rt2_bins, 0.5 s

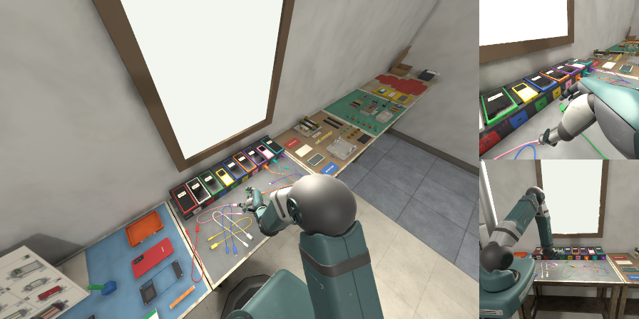R 228 509 101, -29 66 -69, 91 42 2, 53, tips 16 1 125, 15 94 126, 6 44 74. Base. Head 52 50. Camera -13 234 825, 40 51 -77, 79 -62 0

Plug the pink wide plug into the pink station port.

0 124 132 125 117 171 101 192 129 142 114 129 113 114 128 128 128 128 128 128 128 128
